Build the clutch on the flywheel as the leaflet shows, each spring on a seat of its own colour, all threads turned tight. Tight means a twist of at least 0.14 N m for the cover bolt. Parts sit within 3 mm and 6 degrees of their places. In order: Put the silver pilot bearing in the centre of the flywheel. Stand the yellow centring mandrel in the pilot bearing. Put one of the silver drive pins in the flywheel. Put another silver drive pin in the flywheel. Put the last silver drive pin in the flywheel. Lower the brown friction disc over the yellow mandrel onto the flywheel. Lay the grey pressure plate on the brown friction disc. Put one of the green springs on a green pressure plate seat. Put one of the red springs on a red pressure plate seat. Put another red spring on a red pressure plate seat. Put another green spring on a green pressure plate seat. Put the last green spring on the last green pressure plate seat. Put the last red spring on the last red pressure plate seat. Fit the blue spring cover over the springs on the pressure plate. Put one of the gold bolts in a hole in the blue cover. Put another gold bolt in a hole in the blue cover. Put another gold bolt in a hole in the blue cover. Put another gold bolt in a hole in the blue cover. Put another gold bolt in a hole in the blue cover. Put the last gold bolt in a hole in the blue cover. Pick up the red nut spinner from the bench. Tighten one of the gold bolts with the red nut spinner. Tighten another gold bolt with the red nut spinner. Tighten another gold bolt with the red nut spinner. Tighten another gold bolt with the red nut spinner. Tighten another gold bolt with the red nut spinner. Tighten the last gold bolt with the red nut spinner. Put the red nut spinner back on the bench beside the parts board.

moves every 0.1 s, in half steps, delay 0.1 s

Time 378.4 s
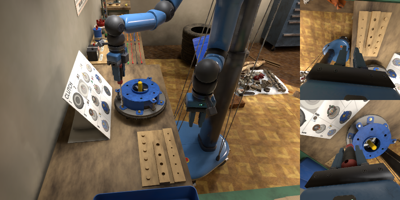C538 R466621445500600500537500593033e516565508 L544635388499600498400499504024e574599460

hold
hold
hold
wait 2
R500506500
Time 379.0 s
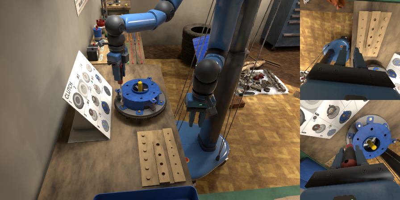C538 R466621445500600500537500593033e516565508 L544635388499600498400499504024e574599460

R498514501
R498510501
hold
hold
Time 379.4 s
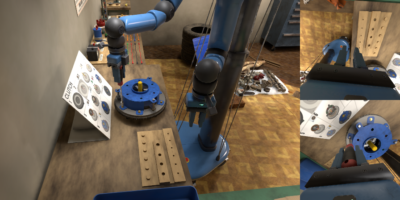C538 R466623446501600500537500593033e516565508 L544635388499600498400499504024e574599460

hold
hold
R501500502500502500500
R501502502500510500500
R501504502500518500500
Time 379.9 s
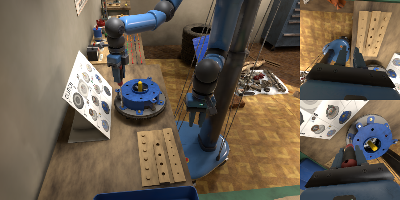C538 R466623446500600500539500592033e516565508 L544635388499600498400499504024e574599460

R500504500500526500500
R500502500500530500500
R500502500500530500500
R500500500500526500500
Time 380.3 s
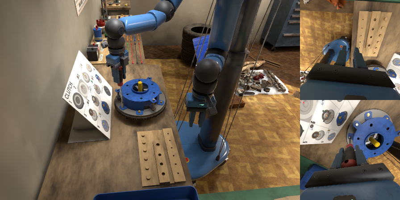C538 R466624446501600500556500583033e516565508 L544635388499600498400499504024e574599460

R500500500500516500500
R500502500
hold
hold
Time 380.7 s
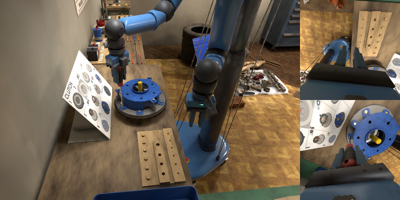C538 R466624446501600500564499577033e516565508 L544635388499600498400499504024e574599460

hold
R501500502501548502500
R503500501501598502500
R501502502500616500500
R500502500500616500500
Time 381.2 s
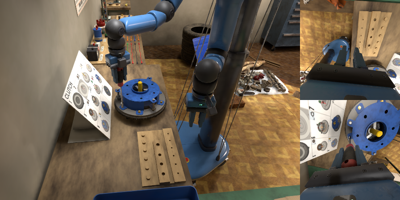C538 R466624446500600500587500549033e516566508 L544635388499600498400499504024e574599460

R500500500500616500500
R500500500500616500500
R500500500500616500500
R500500500500618500500
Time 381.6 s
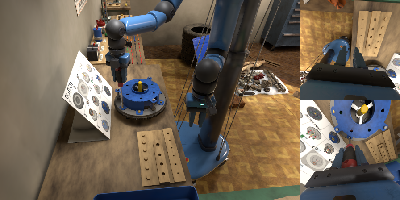C538 R466625446500600499596500474033e517566508 L544635388499600498400499504024e574599460

R501500502500618500500
R501500502500616500500
R498500501500616500500
R498500501502618499500
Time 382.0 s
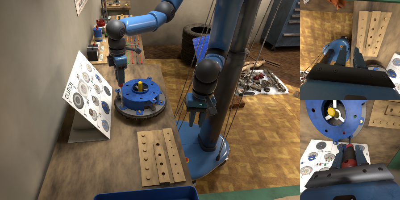C538 R466625446500600499530499405033e517566508 L544635388499600498400499504024e574599460

R500498500502618499500
R501498502501616502500
R501498502501616502500
R501498502500618500500
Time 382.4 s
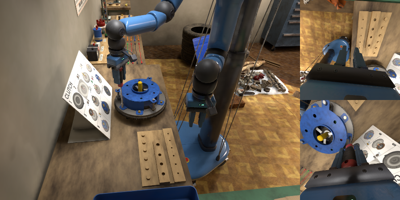C538 R466625446500600500445499417033e517566508 L544635388499600498400499504024e574599460

R501498502502618499500
R501498502502616499500
R501498502502616499500
R501500502502608499510
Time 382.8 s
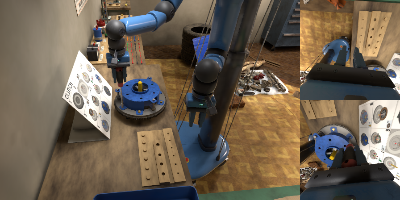C538 R466625446500600500400500491033e517566508 L544635388499600498400499504024e574599460

R501500502502568499500
hold
R503500501500504500500
R502500499500492500500
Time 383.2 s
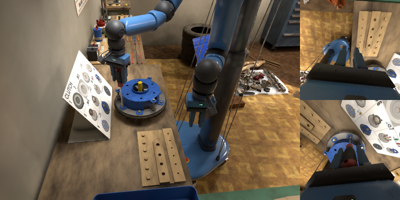C538 R466625446500600500409500542044e516565508 L544635388499600498400499504024e574599460

R500500500500450500500
R500498500500406500500
R500500500500386500500
R500500500500384500500
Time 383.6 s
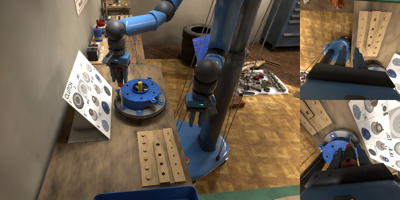C538 R466625446500600500400500507043e516565508 L544635388499600498400499504024e574599460

R500498500500384500500
R500498500500382500500
R501500502500382500500
R501500502500384500500
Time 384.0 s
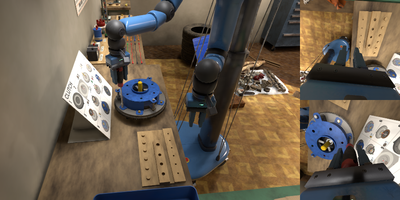C538 R466625446500600500432500427043e517565508 L544635388499600498400499504024e574599460

R500500500500384500500
R500500500500382500500
R500500500500382500500
R500500500500384500500
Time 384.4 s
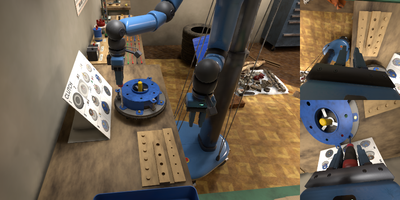C538 R466625446500600500503500400043e517566508 L544635388499600498400499504024e574599460

R500498500500384500500
R502498499502384499500
R503500501502384499500
R500500500500382500500
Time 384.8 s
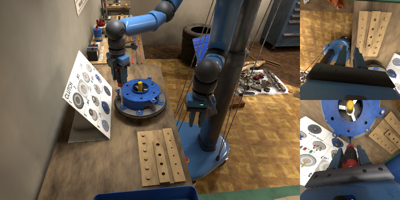C538 R466625446500600500586500449043e517565508 L544635388499600498400499504024e574599460

R500500500500382500500
R500498500500384500500
R501500502500384500500
R500500500500384500500
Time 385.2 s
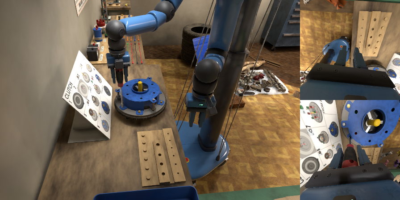C538 R466625446500600500597500524043e517565508 L544635388499600498400499504024e574599460

R500500500500382500500
R500498500500382500500
R501498502500384500500
R500500500500384500500
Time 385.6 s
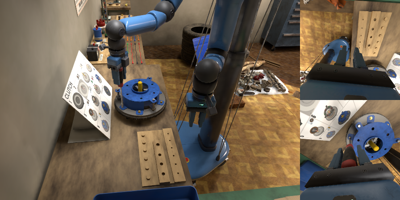C538 R466625446500600500532500595043e517565508 L544635388499600498400499504024e574599460

R500500500500384500500
R500500500500392500460
R500500500500432500460
R500500500500476500460
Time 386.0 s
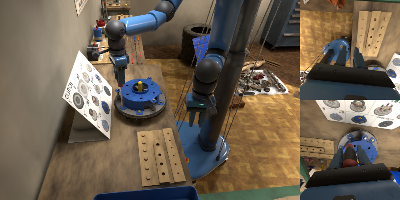C538 R466625446500600500449500586043e516565508 L544635388499600498400499504024e574599460

R500498500
R502498499500500500490
R502498499500500500490
R501498502500500500490
hold
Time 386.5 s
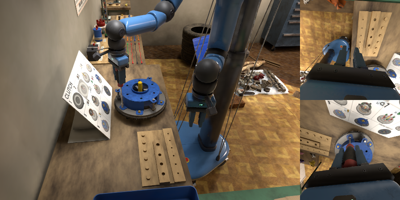C538 R466625446500600501440499580033e517565508 L544635388499600498400499504024e574599460

hold
hold
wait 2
R502500499500550500500
R502498499500600500500
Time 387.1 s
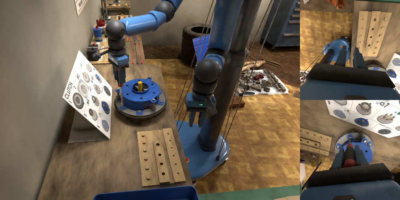C538 R466625446500600500440500580033e517566508 L544635388499600498400499504024e574599460

R500498500500614500500
R500498500500616500500
R500498500500618500500
R500498500500616500500
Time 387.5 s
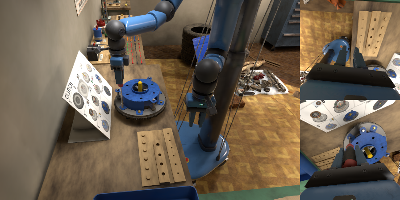C538 R466625446500600500516500599033e516565508 L544635388499600498400499504024e574599460

R500498500500616500500
R500498500501618502500
R500498500501618502500
R498500501501616502500
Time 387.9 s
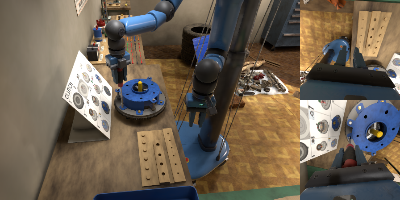C538 R466625446501600500587499549033e516565508 L544635388499600498400499504024e574599460

R499500503501616502500
R499500503501618502500
R499500503501618502500
R499500503502616499500
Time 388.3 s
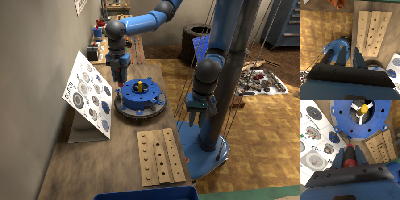C538 R466625446500600500597499474033e517566508 L544635388499600498400499504024e574599460

R499500503502616499500
R501500502503618501500
R501500502503618501500
R501500502502616499500
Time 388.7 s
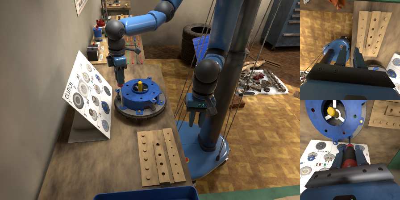C538 R466625445500600499530499404033e517566508 L544635388499600498400499504024e574599460

R501500502502616499500
R501500502502616499500
R501500502502618499500
R501500502502618499500
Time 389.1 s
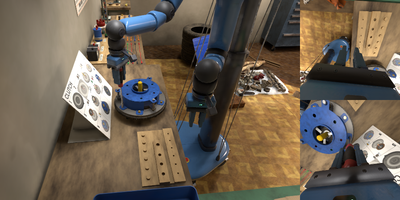C538 R466625445500600499454499411033e517566508 L544635388499600498400499504024e574599460

R503500501502616499500
R503500501502616499500
R503500501500618500500
R501498502499610498510
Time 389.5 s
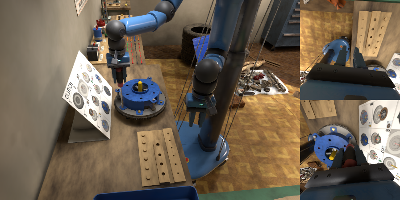C538 R466625446499600500400499491033e517566508 L544635388499600498400499504024e574599460

R500498500499568498500
R502498499
hold
R500500500500492500500
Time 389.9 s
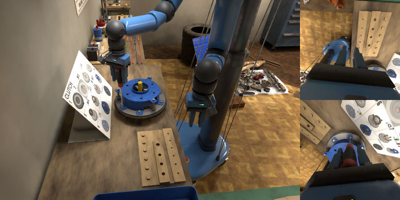C538 R466625446500600500409500542043e517566508 L544635388499600498400499504024e574599460

R500500500500450500500
R500500500500406500500
R500500500500388500500
R500498500500384500500
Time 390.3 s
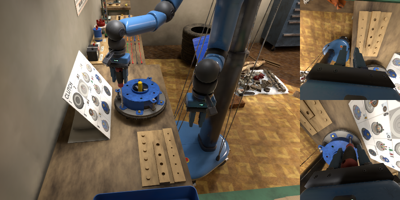C538 R466625446500600500400500507043e517566508 L544635388499600498400499504024e574599460

R501498502500382500500
R501500502500382500500
R500500500500384500500
R500500500500384500500
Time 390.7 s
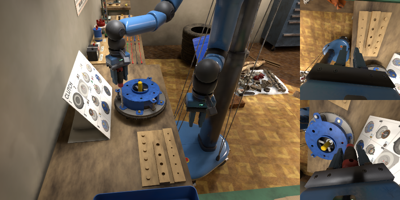C538 R466625446500600500424500435043e517566508 L544635388499600498400499504024e574599460

R500500500500382500500
R500500500500382500500
R500498500500384500500
R500498500500384500500
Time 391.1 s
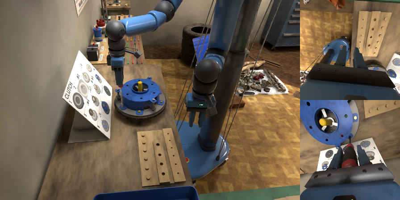C538 R466625446500600500515500401043e516565508 L544635388499600498400499504024e574599460

R500500500500382500500
R500500500500382500500
R501498502500384500500
R501498502500384500500
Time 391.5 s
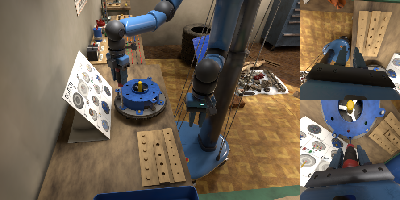C538 R466625446500600500586500449043e516565508 L544635388499600498400499504024e574599460

R500500500500382500500
R502500499500384500500
R502500499500384500500
R500500500500382500500
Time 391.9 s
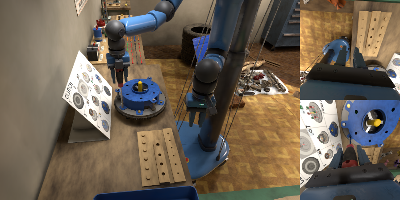C538 R466625446500600500594500535043e516565508 L544635388499600498400499504024e574599460

R500500500500382500500
R500498500500384500500
R500498500500384500500
R500500500500384500500
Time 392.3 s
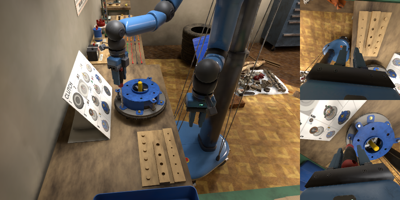C538 R466625446500600500542500591043e516565508 L544635388499600498400499504024e574599460

R501500502500382500500
R500500500498390501460
R500500500500432500460
R501500502500478500460
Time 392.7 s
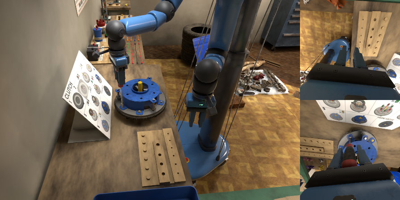C538 R466625446500600500448500585043e517566508 L544635388499600498400499504024e574599460

hold
R500500500500500500469
hold
hold
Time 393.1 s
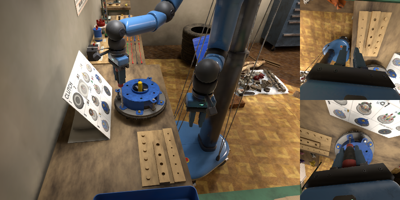C538 R466625446500600500440500580030e517565508 L544635388499600498400499504024e574599460

hold
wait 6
R500500500500550500500
R500500500500600500500
R500500500500614500500
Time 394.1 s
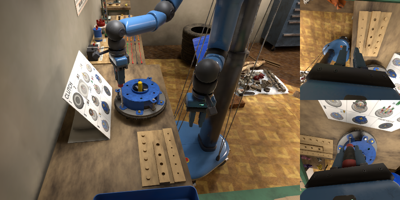C538 R466625446500600500453500588030e517565508 L544635388499600498400499504024e574599460

R500500500500616500500
R500500500500618500500
R500502500500618500500
R500502500500616500500
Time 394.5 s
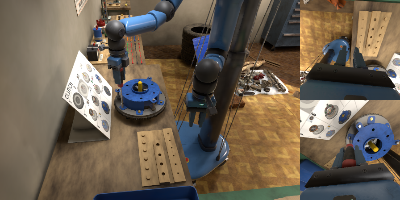C538 R466625446500600500548500588030e516565508 L544635388499600498400499504024e574599460

R500502500500616500500
R500502500500616500500
R498502501500618500500
R499502503500618500500
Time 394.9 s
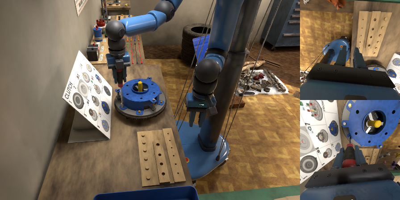C538 R466625446500600500596500529030e516565508 L544635388499600498400499504024e574599460

R501502502501616502500
R500502500503616501500
R498502501502618499500
R499502503500618500500
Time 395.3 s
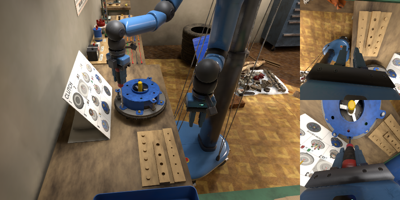C538 R466625445500600500576500435030e516565508 L544635388499600498400499504024e574599460

R501502502500616500500
R501502502502616499500
R501502502502616499500
R501502502502616499500
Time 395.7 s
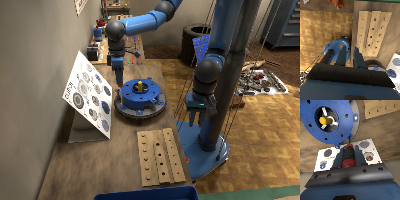C538 R466625445500600499508499400030e516565508 L544635388499600498400499504024e574599460

R501502502502618499500
R501502502502618499500
R501502502500616500500
R503502501500616500500
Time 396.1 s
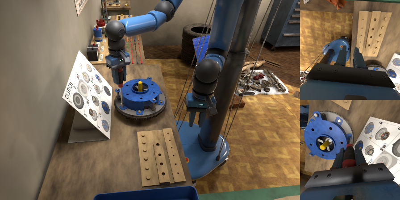C538 R466625446500600500420500440030e516565508 L544635388499600498400499504024e574599460

R503502501502618499500
R500502500502618499500
R501502502499608498513
R501502502500566500500
